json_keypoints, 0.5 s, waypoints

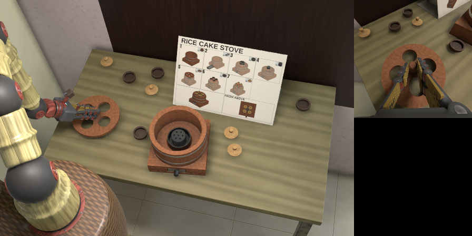R 466 282 852, 62 -23 -75, -34 -94 1, 21. Base. Camera -135 -641 2368, 41 34 -85, 53 -84 -8
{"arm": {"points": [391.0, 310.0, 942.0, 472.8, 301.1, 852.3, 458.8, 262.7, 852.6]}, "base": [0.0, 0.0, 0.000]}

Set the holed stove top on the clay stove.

{"arm": {"points": [411.6, 194.0, 1085.3, 490.8, 172.4, 996.3, 477.2, 144.1, 996.7]}, "base": [-0.1, 0.1, 0.000]}
